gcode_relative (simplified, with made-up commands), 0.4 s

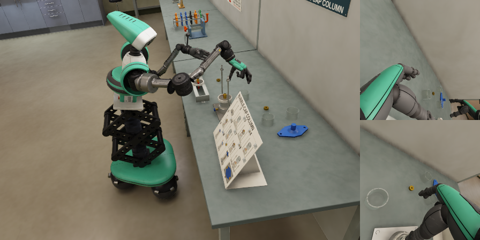R 660 -290 981, -9 -8 -99, 87 -49 -4, 96, tips 14 -9 124, 24 101 126, 6 103 125, -10 40 66, -21 39 59. L 566 115 999, 25 -97 4, -89 -21 41, 96, tips 15 12 123, 21 -106 124, 4 -106 125, -13 -107 122, -28 -104 102. Base. Camera 150 -1623 1740, 8 81 -58, 98 -18 -11

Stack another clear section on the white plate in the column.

T1 G91 G1 X35.0 Y55.4 Z-48.4 A-3.6 B-7.2 C-9.7 S96.0
